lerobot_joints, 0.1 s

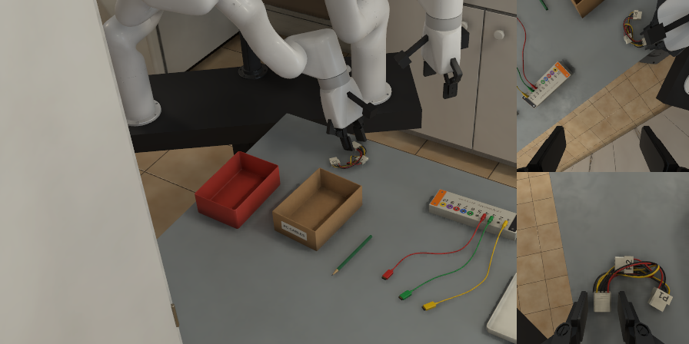R joints 58 35 7 99 -23 29 39, 368 255 30, 26 24 -94, 67 -74 0, 39. L joints -52 -15 31 118 9 74 -97, 461 444 241, 1 -1 -100, -96 -28 -1, 89. Camera 1991 120 1318, -76 -5 -65, 1 100 -10
{"right_j1.pos": 57.6, "right_j2.pos": 34.5, "right_j3.pos": 6.6, "right_j4.pos": 99.0, "right_j5.pos": -22.8, "right_j6.pos": 28.9, "right_j7.pos": 38.9, "right_grip.pos": 44, "left_j1.pos": -51.8, "left_j2.pos": -15.1, "left_j3.pos": 31.4, "left_j4.pos": 118.0, "left_j5.pos": 8.8, "left_j6.pos": 74.5, "left_j7.pos": -97.4, "left_grip.pos": 100}

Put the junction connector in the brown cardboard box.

{"right_j1.pos": 58.1, "right_j2.pos": 34.4, "right_j3.pos": 6.1, "right_j4.pos": 99.3, "right_j5.pos": -23.4, "right_j6.pos": 28.5, "right_j7.pos": 39.5, "right_grip.pos": 15, "left_j1.pos": -51.8, "left_j2.pos": -15.1, "left_j3.pos": 31.4, "left_j4.pos": 118.0, "left_j5.pos": 8.8, "left_j6.pos": 74.5, "left_j7.pos": -97.4, "left_grip.pos": 100}
